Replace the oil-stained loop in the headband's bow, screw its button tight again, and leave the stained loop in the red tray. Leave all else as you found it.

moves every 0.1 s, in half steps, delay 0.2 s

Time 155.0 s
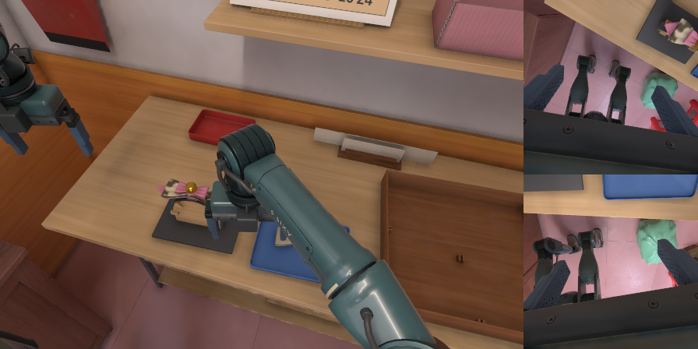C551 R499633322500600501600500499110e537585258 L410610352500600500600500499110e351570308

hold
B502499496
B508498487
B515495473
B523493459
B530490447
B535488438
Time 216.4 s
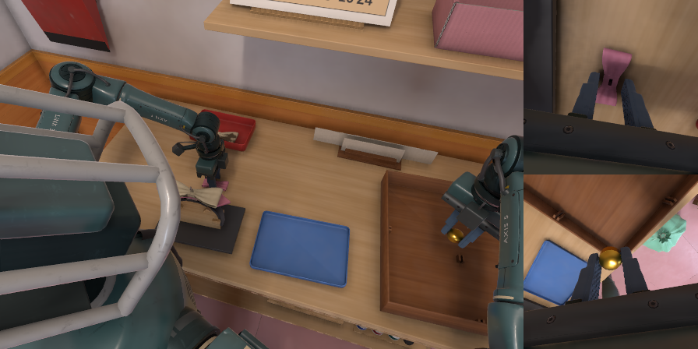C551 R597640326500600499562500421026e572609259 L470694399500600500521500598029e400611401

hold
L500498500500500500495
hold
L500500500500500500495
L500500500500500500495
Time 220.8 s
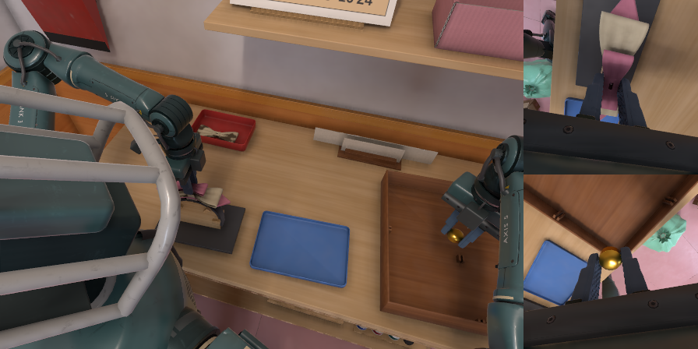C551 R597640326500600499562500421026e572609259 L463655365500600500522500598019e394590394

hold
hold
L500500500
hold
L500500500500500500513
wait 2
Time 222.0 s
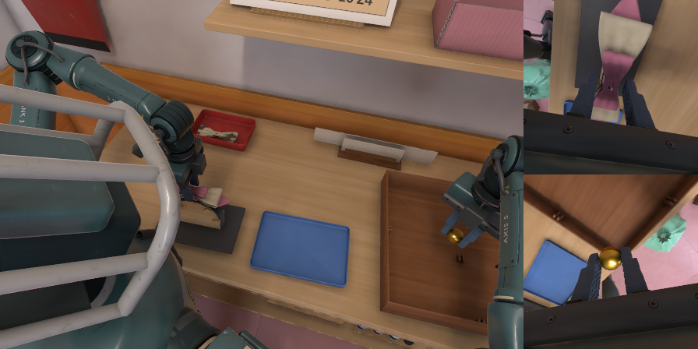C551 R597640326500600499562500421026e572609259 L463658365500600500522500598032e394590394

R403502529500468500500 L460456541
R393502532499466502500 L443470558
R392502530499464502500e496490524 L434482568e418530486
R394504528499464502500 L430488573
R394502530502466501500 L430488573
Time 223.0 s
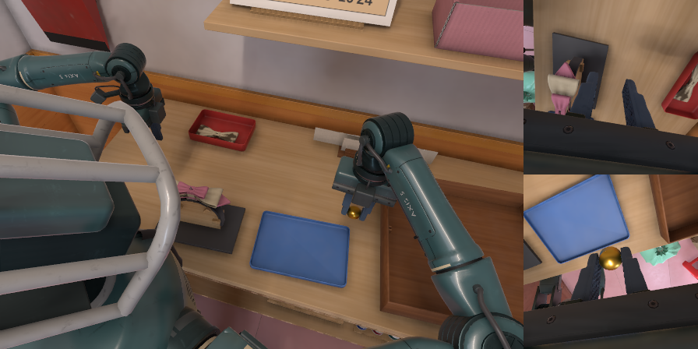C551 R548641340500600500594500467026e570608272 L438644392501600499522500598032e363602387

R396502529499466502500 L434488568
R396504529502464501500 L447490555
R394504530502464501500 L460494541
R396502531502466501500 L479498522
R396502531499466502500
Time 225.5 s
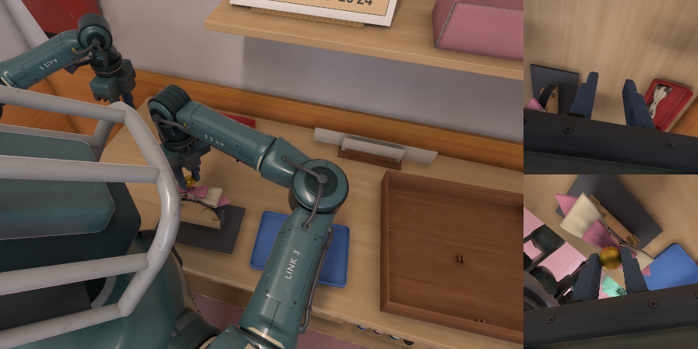C551 R463650365500600500573500569026e526606326 L418640412500600500522500597032e353611382

R500514500
R500514500
R500514500
R500508500
hold
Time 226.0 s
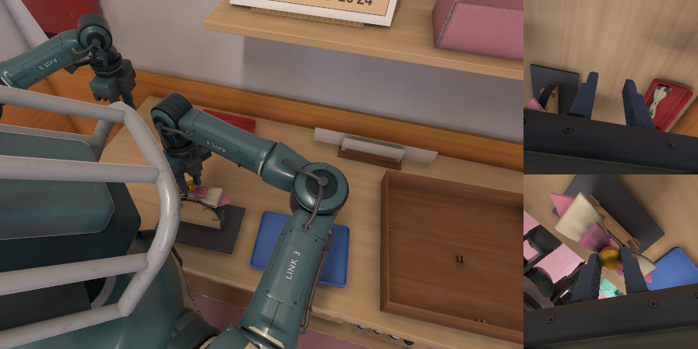C551 R463654365500600500572500569026e527608326 L418640412500600500522500597032e353611382

hold
R500502500499534502500
R498502499500570500500e501486496
R498502499500598500500
R498502499500614500500
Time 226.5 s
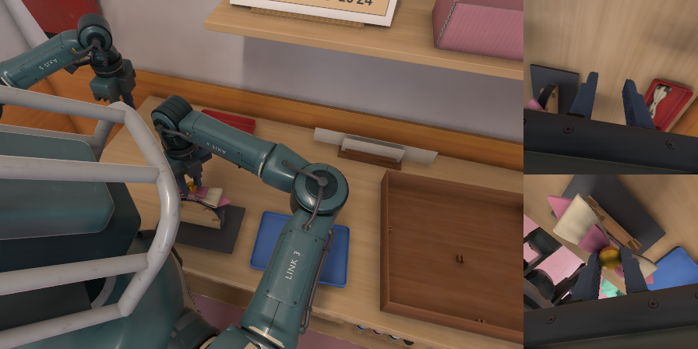C551 R463655365500600500578500563026e527608326 L418640412500600500522500597032e353611382

R498502499499620502500
R497502501499622502500
R497502501499622502500
R497502503500620500500e493476495
R497502503500622500500
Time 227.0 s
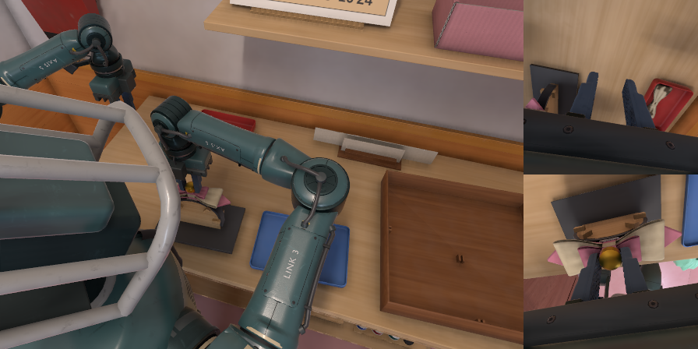C551 R463655365500600500595500469026e526603325 L418640412500600500522500597032e353611382

R497502503499622502500
R499502504499622502500
R499502504500622500500e493472491
R499502504500622500500
R501502504500622500500
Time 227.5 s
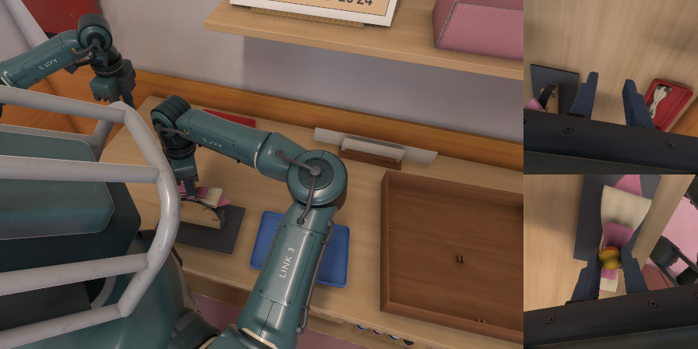C551 R463655365500600500516500401026e525597324 L418640412500600500522500597032e353611382

R501502503500620500500
R501502503500622500500
R501502503501622498500
R501502503501622498500e481462487
R504502501500620500500
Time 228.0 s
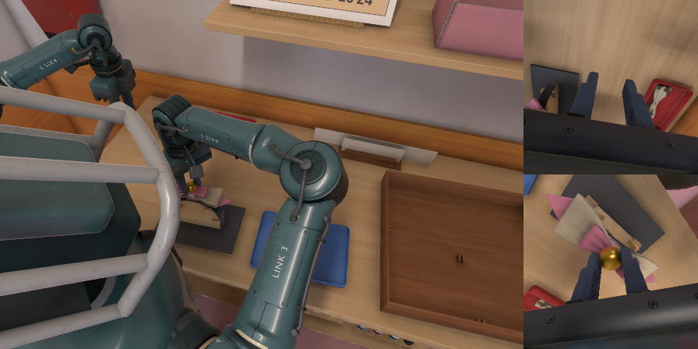C551 R463655366499600500419499441026e523590321 L418640412500600500522500598032e353611383

R504502501500622500500
R502502501500622500500
R502502501500620500500
R502502501500620500500
R502502501500622500500e466462482
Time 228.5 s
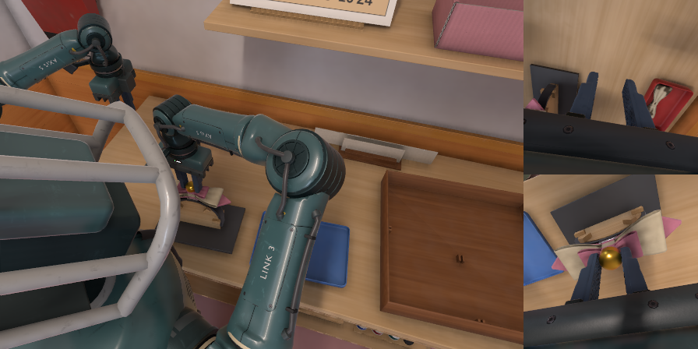C551 R463655366500600500411500545026e518581318 L418640412500600500522500597032e353611382

R501502498500622500500
R501500498500618500500
R500500500500606500500
R500500500500588500510
R500500500501552498508
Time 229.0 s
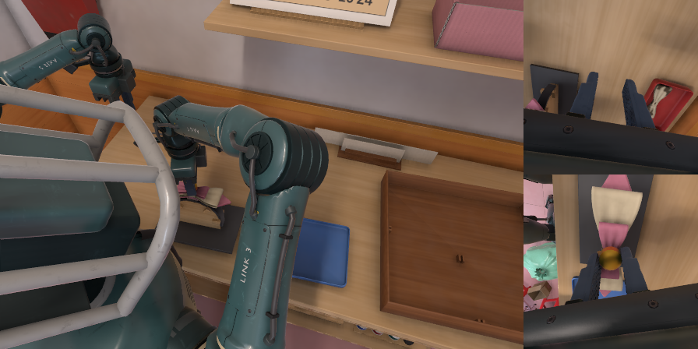C551 R463655365500600500499500600026e509572313 L418640412500600500522500597032e353610382

hold
hold
R500500500499494502500
R497496501499466502500
R497492503500436500500
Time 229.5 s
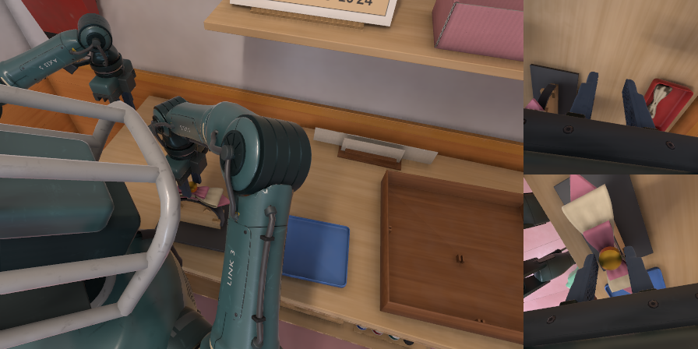C551 R463656365500600500540500592034e505569311 L418640412500600500522500597032e353610382

R497494501502408501500
R498498499502392501500
R501500498500386500500
R500500500500386500500
R500500500502384501500
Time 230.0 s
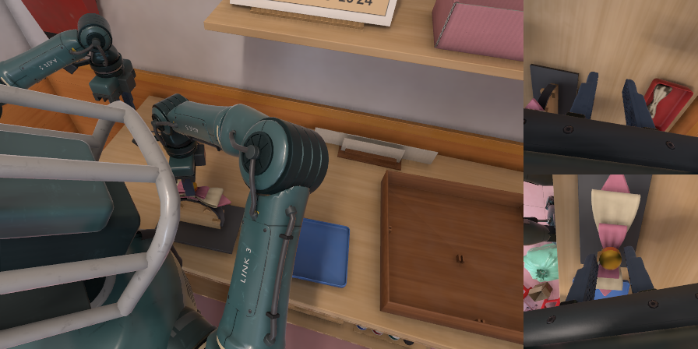C551 R463654365499600500479500598034e511573314 L418640412500600500522500597032e353610382

R500500500502384501500
R500502500500386500500
R500502500500386500500
R500500500502386501500
R500500500502384501500e514526509
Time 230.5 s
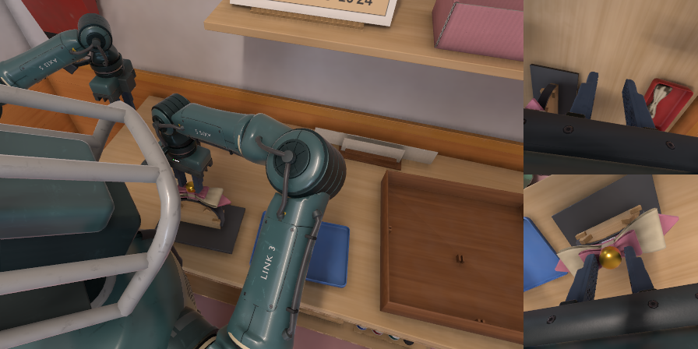C551 R463654365500600500405500531034e519582318 L418640412500600500522500597032e353610382

R500500500500384500500
R498500499500384500500
R498500499500386500500
R500502500500386500500
R500502500500386500500
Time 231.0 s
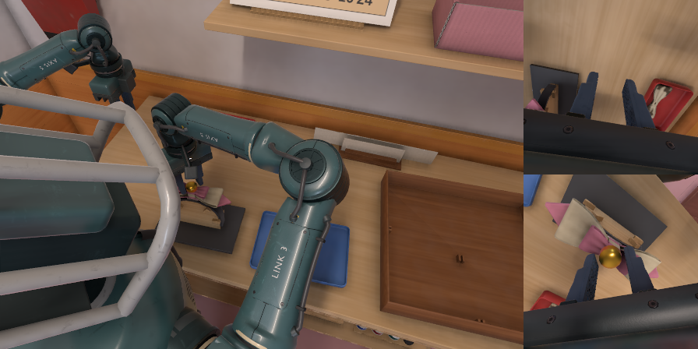C551 R463654365500600500426500433034e523590321 L418640412500600500522500598032e353611382

R500500500501386503500
R500500500501384503500e506520506
R500500500500384500500
R500500500500384500500
R500500500500384500500
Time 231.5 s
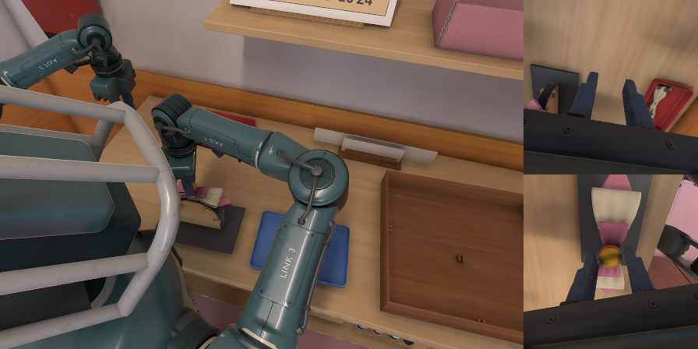C551 R463654365499600500520500402034e526598324 L418640412500600500522500597032e353611382

R500500500502386501500
R500500500502386501500
R500500500500384500500
R500500500500384500500
R498500499500384500500
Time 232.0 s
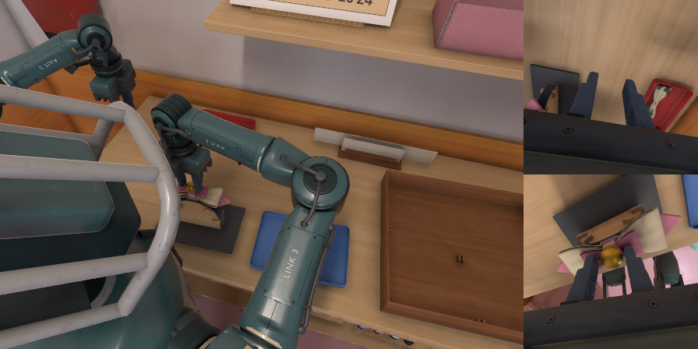C551 R463654365500600500595500468034e526603325 L418640412500600500522500597032e353611382

R500502500500386500500
R500504500500398500500
R500504500502416501493
R501502498500450500500
R500500500500482500493
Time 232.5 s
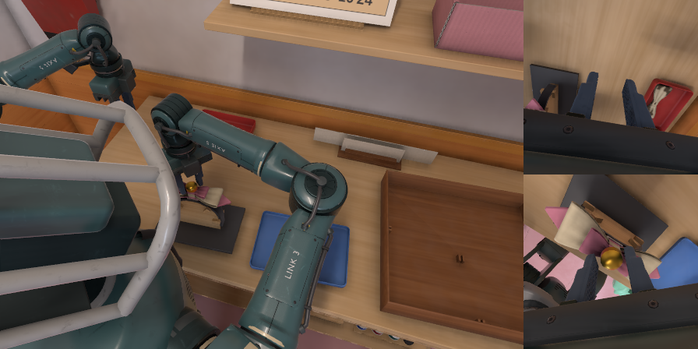C551 R463655366500600500578500563034e526608326 L418640412500600500522500597032e353611382

R500500500500498500493
hold
R500500500500500500493
hold
hold
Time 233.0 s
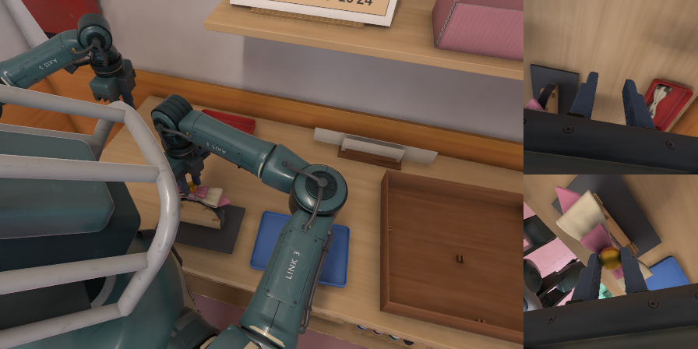C551 R463655365500600500562500579025e527609326 L418640412500600500522500597032e353610382

R500500500500534500500
R500500500500568500500e501486496
R500500500500594500500
R500500500500606500500
R500500500500614500500
R500500500500616500500
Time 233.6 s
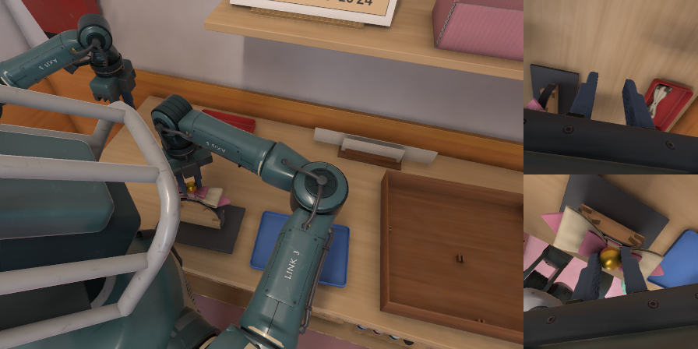C551 R463655365500600500592500539025e527607326 L418640412500600500522500597032e353611382

R500500500500616500500
R500500500499616502500e498478495
R500500500499616502500
R500500500500616500500
R499500502500616500500
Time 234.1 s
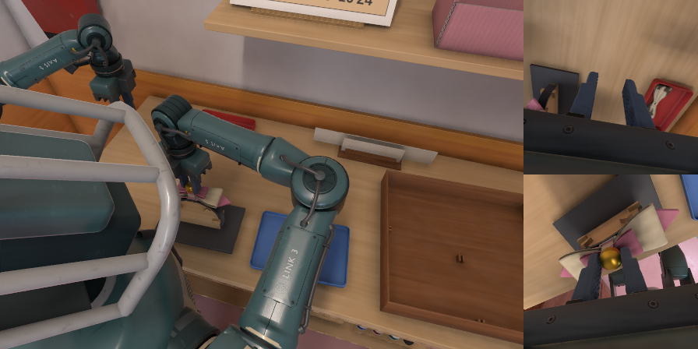C551 R463655365500600500580500439025e526602325 L418640412500600500522500597032e353611382

R499500502500616500500
R499500502500614500500
R500500500500616500500
R500500500500616500500e491468490
R500500500500614500500
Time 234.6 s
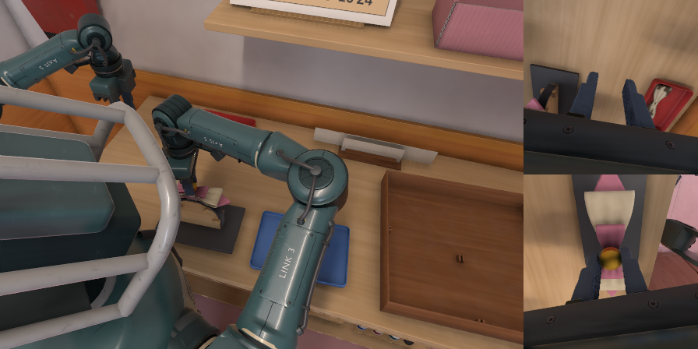C551 R463655365500600500488500401025e525597323 L418640412500600500522500597032e353611382

R500500500499616497500
R500500500499616497500
R500500500500616500500
R500500500500616500500
R500500500500616500500
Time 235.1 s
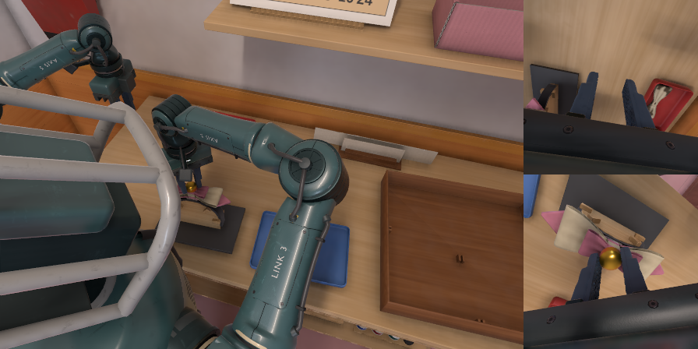C551 R463655365500600500408500461025e523590321 L418640412500600500522500597032e353611382

R499500502498614499500
R499500502498614499500e475464487
R499500502500616500500
R500500500500616500500
R500500500500614500500
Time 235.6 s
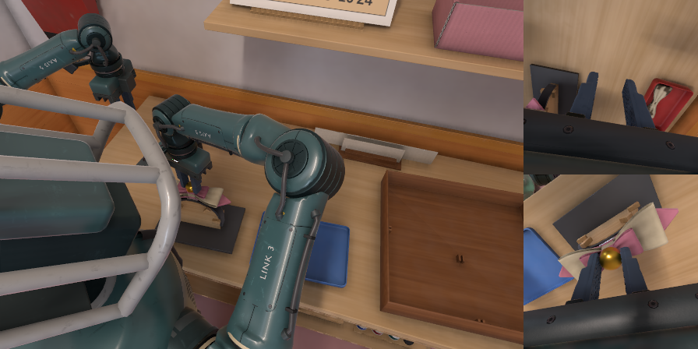C551 R463655365500600500420500560025e518582318 L418640412500600500522500597032e353611382

R499500502500614500500
R499500502501614498500
R499500502501602498500
R500500500500584500510
R502500501500548500509
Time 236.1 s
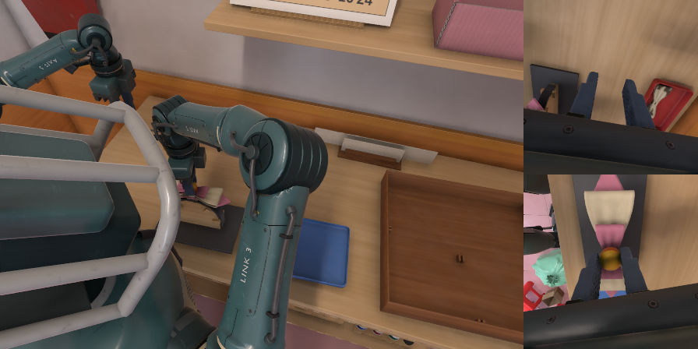C551 R463655365500600500511500599025e510573314 L418640412500600500522500597032e353611382

R502500501500518500500
hold
R500498500500494500500
R500496500500466500500
R500494500502436501500
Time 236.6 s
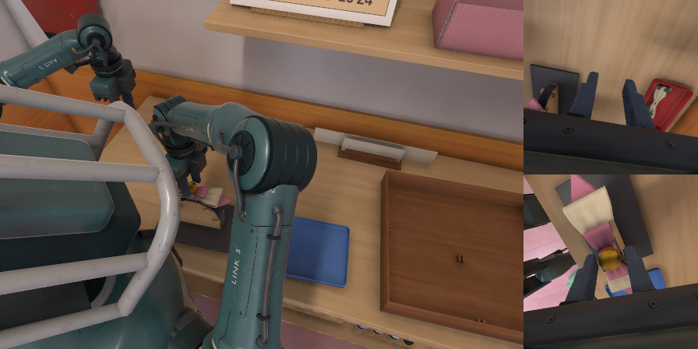C551 R463655365500600500540500592034e506570312 L418640412500600500522500597032e353611382

R500496500502408501500
R498500499500392500500
R500502500500386500500
R500500500500386500500
R500500500502386501500
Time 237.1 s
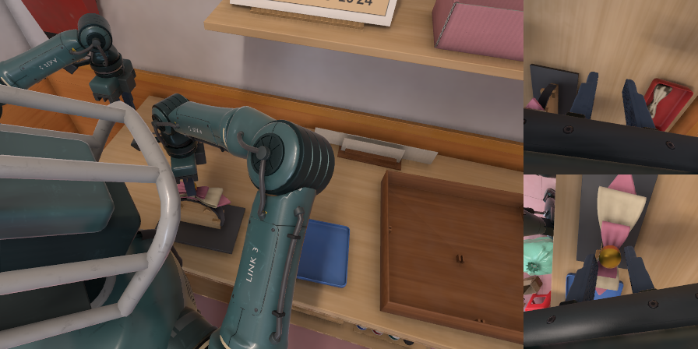C551 R463654365500600500469500595034e513575315 L418640412500600500522500597032e353611382

R500500500502384501500
R500502500500384500500
R500500500500386500500
R500500500502386501500e516526510
R500500500502384501500
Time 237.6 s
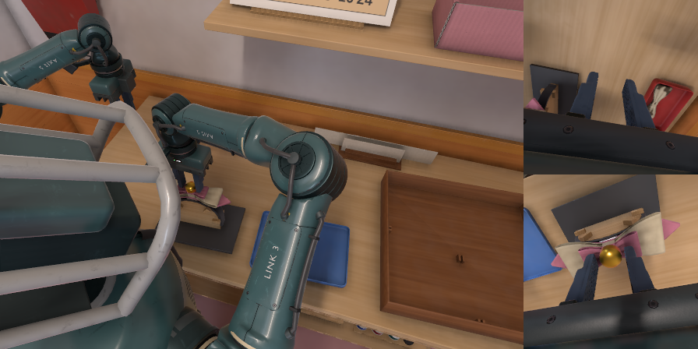C551 R463654365500600500402500521034e520584319 L418640412500600500522500597032e353611382

R499500497500384500500
R498502499500384500500
R500502500500384500500
R500500500500384500500
R500500500502386501500
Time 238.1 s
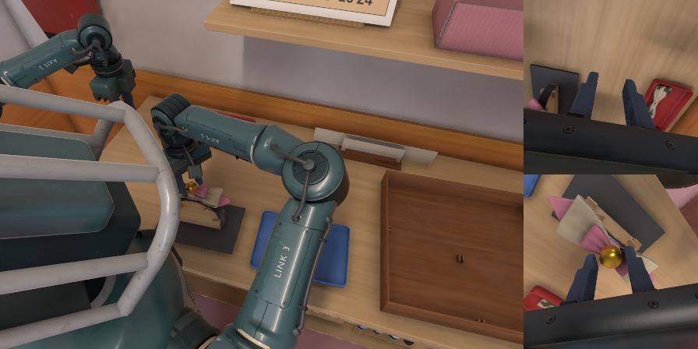C551 R463654365500600500433500426034e523591322 L418640412500600500522500597032e353611382

R500500500501384503500
R500500500499386502500e504520506
R500500500500384500500
R500500500500384500500
R500500500500384500500
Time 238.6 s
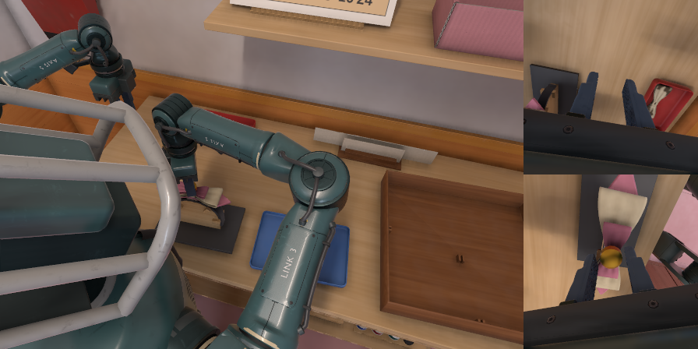C551 R463654365499600500530500405034e526599324 L418640412500600500522500597032e353611382

R500500500502386501500
R500502500502386501500
R500500500500384500500
R500500500500384500500
R500500500502386501500
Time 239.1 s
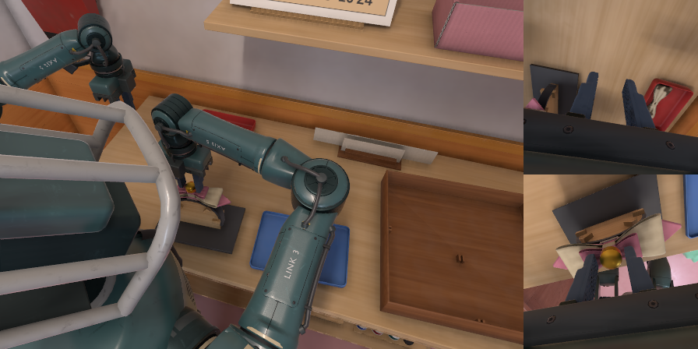C551 R463654365500600500598500478034e527604325 L418640412500600500522500597032e353611382

R500502500500388500500
R500502500500398500500
R498504499500416500493
R498502499500452500500
R500500500500482500500
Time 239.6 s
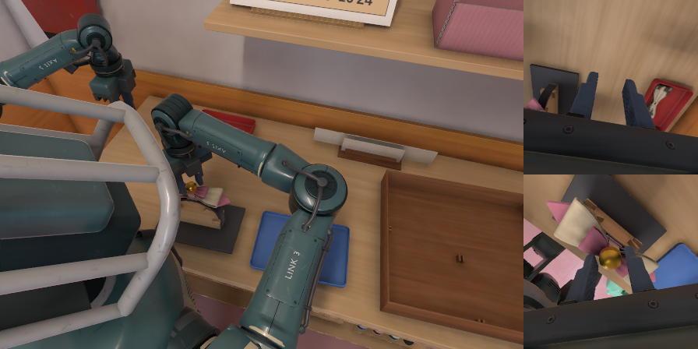C551 R463655366500600500573500569034e526609326 L418640412500600500522500597032e353611382

R500500500500498500493
hold
R500500500500500500493
hold
hold
R500500500500534500500
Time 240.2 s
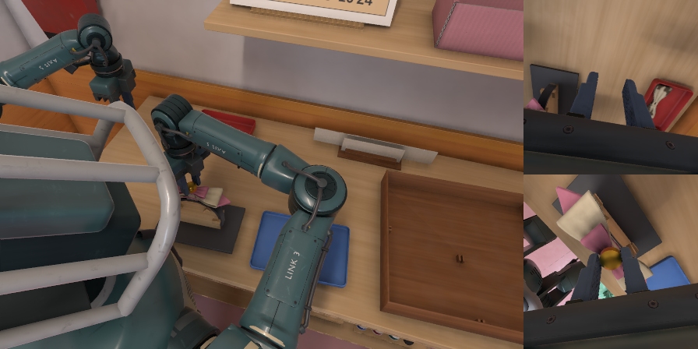C551 R463655365500600500562500579026e526610327 L418640412500600500522500597032e353611382

R500500500500568500500e501486496
R500500500500592500500
R500500500500606500500
R500500500500614500500
R500500500498616499500
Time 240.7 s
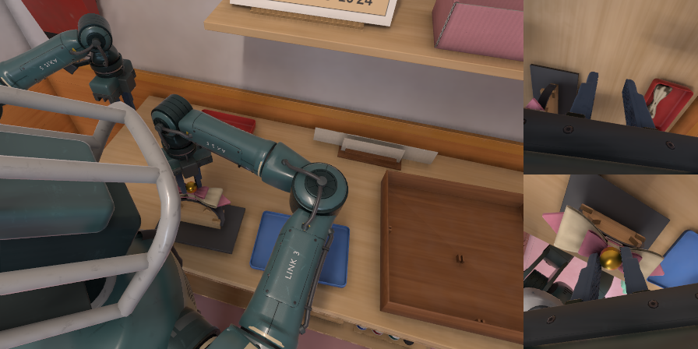C551 R463655365500600500592500539026e527608326 L418640412500600500522500597032e353611382

R500500500498616499500
R500502500500616500500
R500502500500616500500
R500502500500616500500e498474493
R500502500498616499500
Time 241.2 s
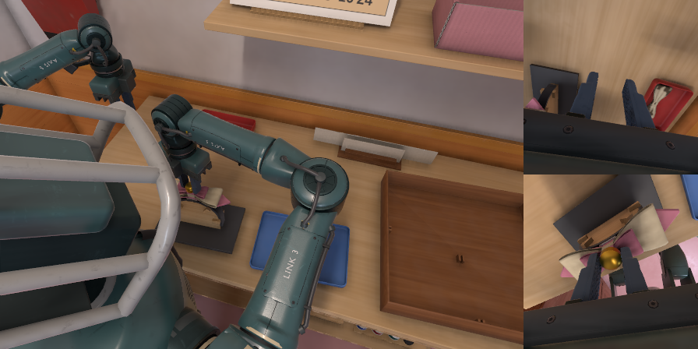C551 R463655365500600500580500440026e526604325 L418640412500600500522500597032e353611382

R500502500498616499500
R500502500498616499500
R500502500500616500500
R500502500500616500500
R500502500498616499500
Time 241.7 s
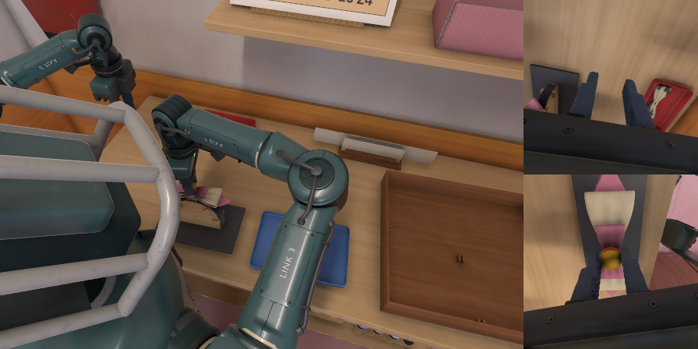C551 R463655365500600500488500401026e525597324 L418640412500600500522500597032e353611382

R499502502498616499500e488470492
R499502502498614499500
R499502502500614500500
R500502500500616500500 L499500502
R500502500500616500500
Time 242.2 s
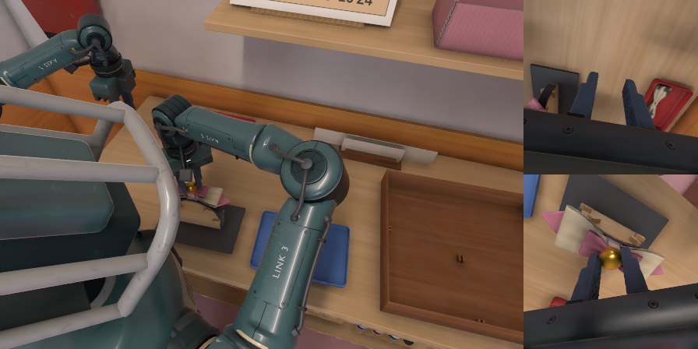C551 R463655365500600500408500461026e523590322 L418640412500600500522500597032e353610382

R500500500498616499500
R499500502498616499500
R499500502500614500500e476464485
R499500502500614500500
R501500503500616500500 L500500500
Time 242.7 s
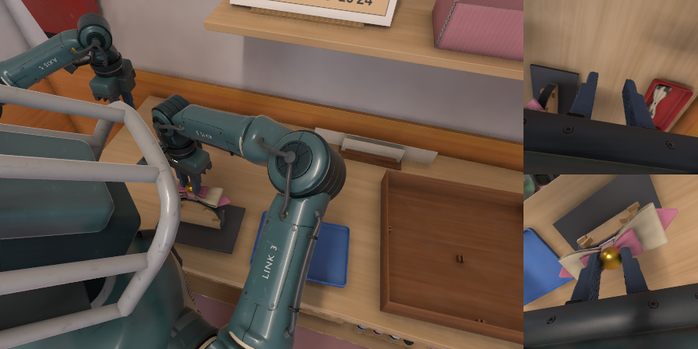C551 R463655365500600500420500560026e519583319 L418640412500600500522500597032e353610382

R501500503500616500500
R502500501501612498500
R500500500501600498500
R500500500501584498510
R500500500500550500508
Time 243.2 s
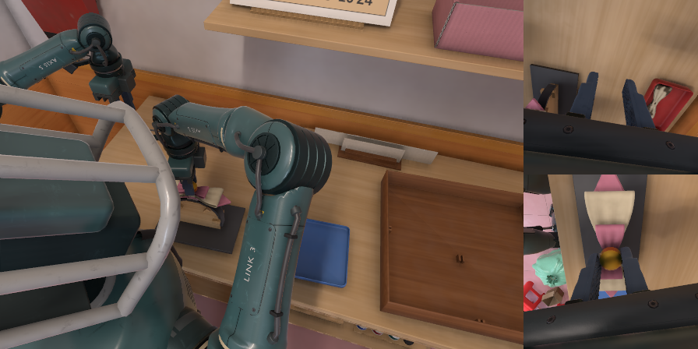C551 R463655365500600500510500599026e512574315 L418640412500600500522500597032e353610382

hold
hold
R502500501500494500500
R500498500500466500500
R500494500500434500500
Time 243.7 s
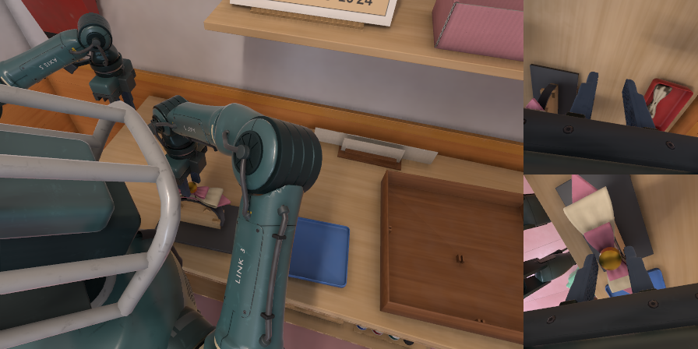C551 R463655365500600500539500592034e508571313 L418640412500600500522500597032e353610382

R500496500500408500500
R500498500502392501500
R500500500502384501500
R500500500500384500500
R500502500500384500500
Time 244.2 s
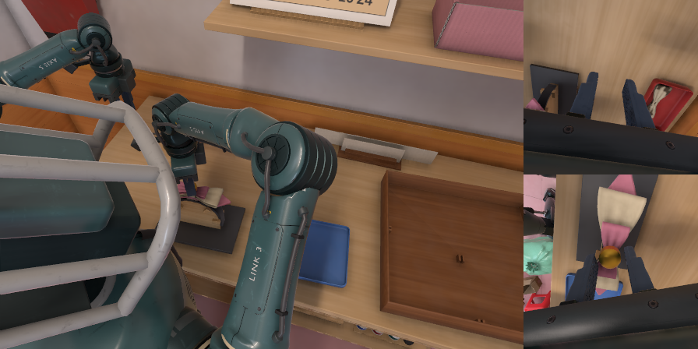C551 R463654365500600500468500595034e514576316 L418640412500600500522500597032e353610382

R500502500502384501500
R500500500502382501500
R500500500500384500500
R500500500500384500500e511526510
R500500500502386501500
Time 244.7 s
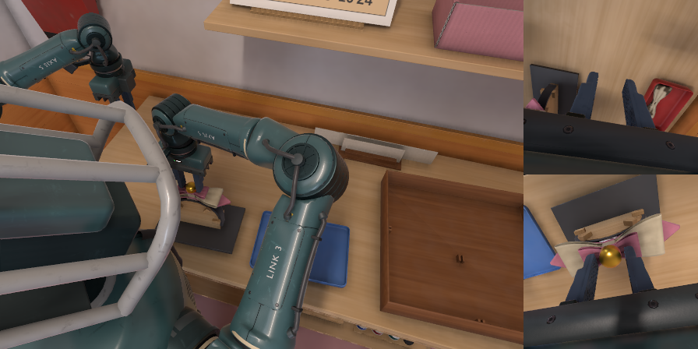C551 R463654365500600500402500518034e521585320 L418640412500600500522500597032e353610382

R500502500502396501500
R498504499500414500493
R500504500500450500500
R500502500500482500493
hold
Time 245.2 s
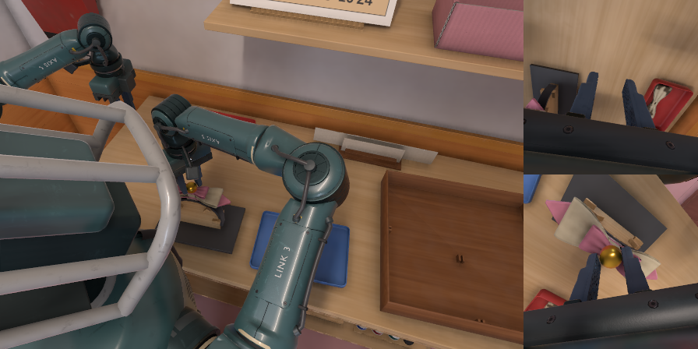C551 R463655365500600500424500435027e524592322 L418640412500600500522500597032e353611382

hold
hold
R500500500500532500493
R500500500500564500500
R500500500500588500500
R500500500498600499500
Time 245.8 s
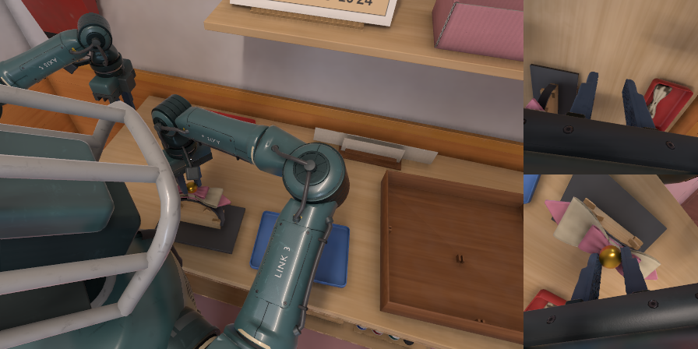C551 R463655365500600500417500444025e524592322 L418640412500600500522500597032e353611382

R500500500498608499500
R500500500500610500500e481466487
R500500500500610500500
R500500500500610500500
R500500500498610499500
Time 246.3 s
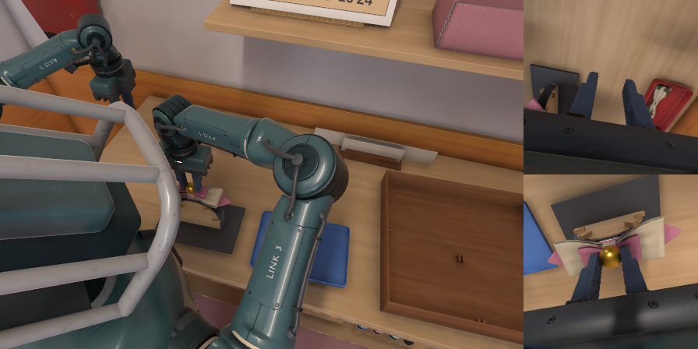C551 R463655365500600500406500533025e521586320 L418640412500600500522500597032e353611383

R500500500498610499500
R499500502500610500500
R499500502501608498500
R497500501500600500500
R499500502500582500500
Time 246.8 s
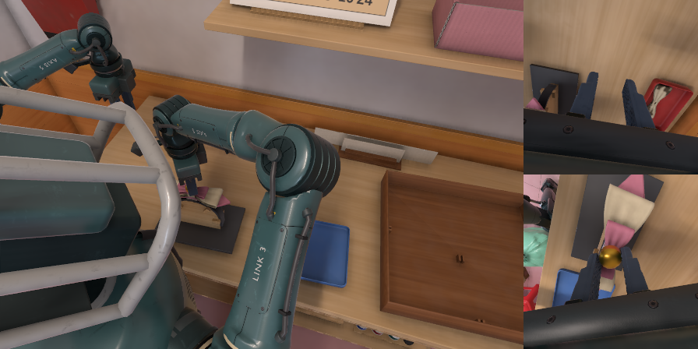C551 R463655365500600500475500597027e515578316 L418640412500600500522500597032e353611382

R499500502500548500500
R499502502500520500500
hold
hold
R499502502500500500513
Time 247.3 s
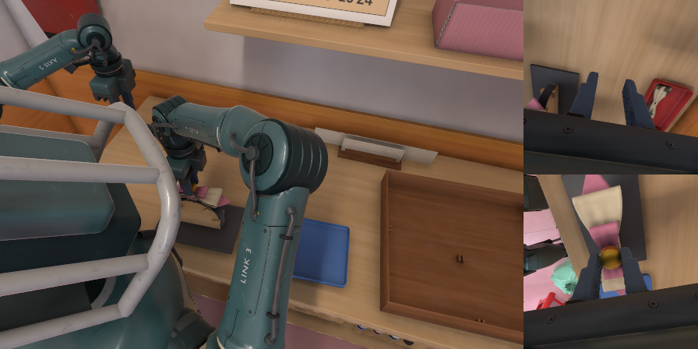C551 R463655365500600500523500597025e510573314 L418640412500600500522500597032e353611383

hold
hold
hold
R500496500
R502478501
R508456496
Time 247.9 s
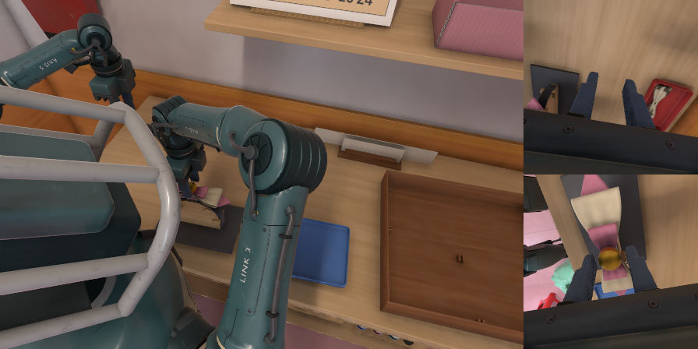C551 R463655365500600500523500597038e510573314 L418640412500600500522500597032e353611383

R528446480
R549450462
R566460451
R572470447
R575474444
